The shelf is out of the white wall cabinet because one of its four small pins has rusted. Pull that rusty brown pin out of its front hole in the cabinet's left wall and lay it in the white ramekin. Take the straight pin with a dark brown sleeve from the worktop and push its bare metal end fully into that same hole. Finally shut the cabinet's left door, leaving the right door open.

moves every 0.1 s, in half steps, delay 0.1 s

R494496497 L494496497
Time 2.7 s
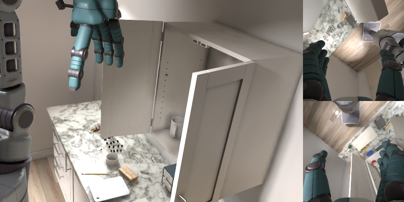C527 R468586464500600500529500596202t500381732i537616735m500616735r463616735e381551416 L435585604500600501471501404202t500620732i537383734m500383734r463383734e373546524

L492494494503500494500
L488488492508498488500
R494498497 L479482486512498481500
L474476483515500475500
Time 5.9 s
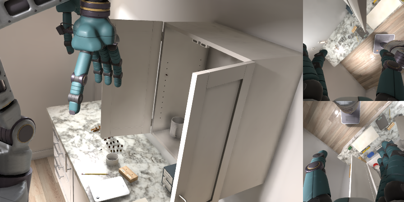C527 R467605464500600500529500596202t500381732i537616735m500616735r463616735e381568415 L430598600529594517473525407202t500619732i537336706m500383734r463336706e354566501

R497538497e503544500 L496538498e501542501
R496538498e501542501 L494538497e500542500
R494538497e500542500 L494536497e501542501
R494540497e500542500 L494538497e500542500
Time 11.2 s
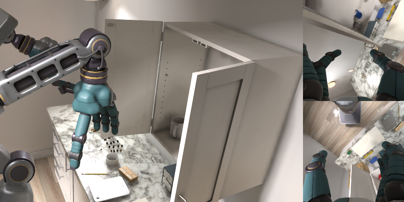C527 R467653464499600500529500596202t500381732i537616735m500616735r463616735e382619416 L429635584586545523471581449109t500579732i537335706m500441734r463336706e285656505

L513492472524522478500t500490500m500512492
L515492472524522478500t500489500m500512485
L520492471526522479500t500488500m500511478
L524490470526520479500t500488500m500511485
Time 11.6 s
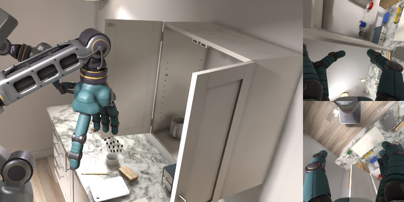C527 R467653464499600500529500596202t500381732i537616735m500616735r463616735e382619416 L433633578595527515479593470079t500566732i537335706m500459722r463336706e273670516

L528490469525520477500t500488500m500510492
L535486468525520474500t500488494m500510498
L543484466525518474500t500488486m500511499
L555480466524516473500t500489482m500510500
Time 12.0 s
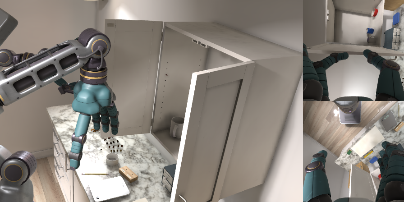C527 R467653464500600500529500596202t500381732i537616735m500616735r463616735e382619416 L440631572600508505493599491050t500551729i537335706m500472711r463335706e267683533

L571474462522514471500t500489482m500505500
L587468461520510471500t500490488m500504500
L597466460515506472500t500492495
L604466462511504476500t500494499
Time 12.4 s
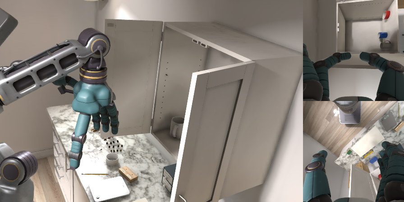C527 R467653464500600500529500596202t500381732i537616735m500616735r463616735e381619416 L456625565599488496512599507027t500535708i537335706m500480711r463335706e271686554

L605468464505500479500t500495501
L606470471502496482500t500496501
L607476472499494482500t500493500
L607482478498490483500t500494500
